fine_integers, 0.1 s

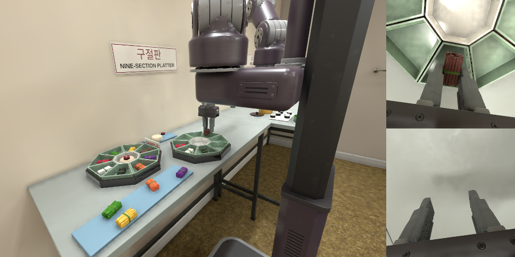R 302 -401 154, 0 -1 -100, -12 99 -1, 55. L 316 -143 68, 0 1 -100, 99 11 0, 25. Base. Camera -167 553 372, 61 -72 -33, -77 -63 -4
30171,-40149,15426,-1858,31321,-112,5483,31634,-14329,6825,-20892,-23371,-143,2519,0,0,0

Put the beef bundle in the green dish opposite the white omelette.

30177,-40118,15429,-1859,31325,-130,5483,31883,-15417,6594,-20929,-23408,-66,2489,-2,20,2
